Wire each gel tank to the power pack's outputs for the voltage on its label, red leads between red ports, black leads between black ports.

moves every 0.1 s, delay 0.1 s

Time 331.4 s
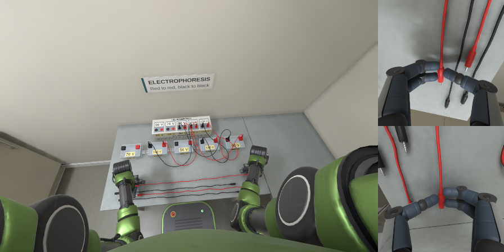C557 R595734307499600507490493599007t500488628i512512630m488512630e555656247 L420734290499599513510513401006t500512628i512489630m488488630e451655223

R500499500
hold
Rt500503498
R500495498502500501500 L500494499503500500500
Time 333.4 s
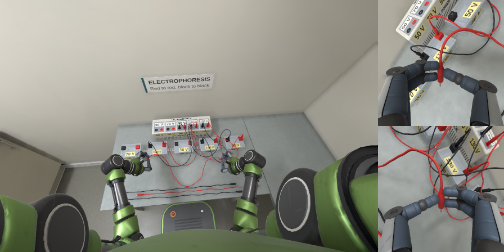C557 R551710325464572559540455580006t500488627i512512630m488512630e547654226 L441704326528567569559544433005t500511628i512489631m488488631e452655222

R453486528510510520500 L525479542514490482500
R454487527510510520500 L525480542514489483500
R455487526510510520500 L525482543515489483500
R458487523510510520500 L526484543514489483500
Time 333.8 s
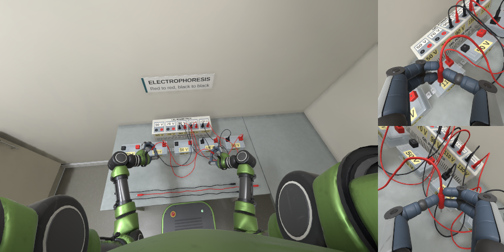C557 R534705335457556571559458569006t500488627i512512630m488512630e550653225 L449696341531549581575540448005t500511628i512489631m488488631e450655224

R461488518511511520500 L526487543514490483500
R466488513511511520500 L526489542513490483500
R472488508511511519500 L525492541513490484500
R478488505511511519500 L525493540513490484500
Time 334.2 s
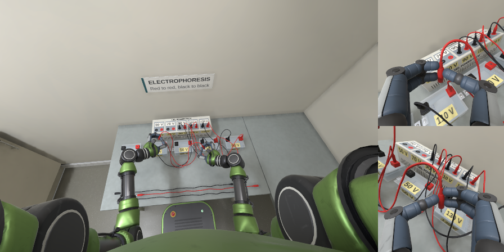C557 R521700343456536582576466555006t500488627i512512630m488512630e553653223 L458691356528530591588530463005t500511628i512489631m488488631e447656229

R483487503511511519500 L525494540512491485500
R486486503512511519500 L526495541512491485500
R488485504512511519500 L527497543512491486500
R490490505510510517500 L525507540510491488500t500498499i500504498m500504498
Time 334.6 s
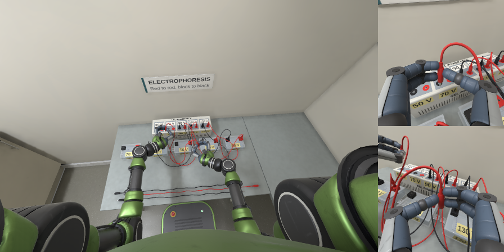C557 R514695345462516591589478541006t500488627i512512630m488512630e557652221 L466688371521512597596517477005t500511627i512489631m488488631e445656237

R493498504507508513500 L519522532507493491500
R497507503504505509500 L512532520503495495500
R499511501 L505534509
R500509499 L502526501500498499500
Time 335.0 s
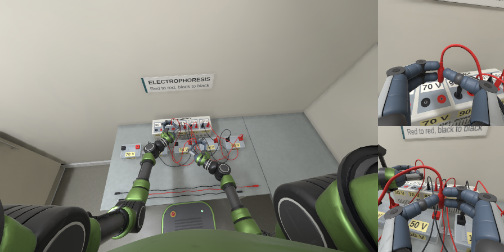C557 R511693347470502595595490530006t500488627i512512630m488512630e560653222 L473693382513500599599507487006t500512628i512489630m488488631e445655251

R499505498 L500515498
L500505498500500500500
R500500499
hold
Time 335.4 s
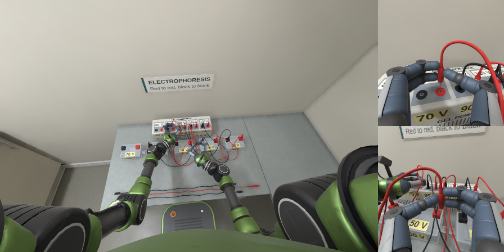C557 R511696347470501596595492530006t500488627i512512630m488512630e560653224 L474700383511500599599506489006t500512628i512489630m488489631e446654255

hold
hold
hold
hold
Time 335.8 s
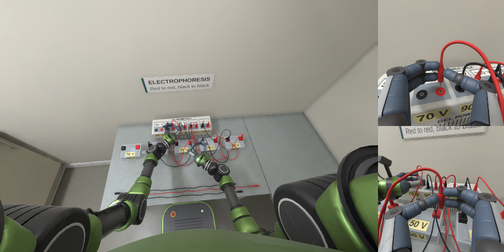C557 R511696347470501595595492530006t500488627i512512630m488512630e559653224 L474700383512500599599507488006t500512628i512489630m488489631e446654256

hold
hold
L500504499499500500500
L500508500497500500500
L500511500
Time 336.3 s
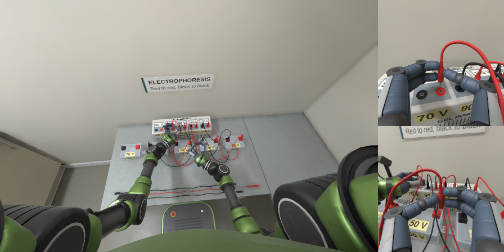C557 R511696347470501595595492530006t500488627i512512630m488512630e559653224 L474700383512500599599507488006t500512628i512489630m488489631e446654256

L500510500
L500507499498500500500
Rt500504498i500498500m500498500 L500505499497500500500
L500503498496500501500
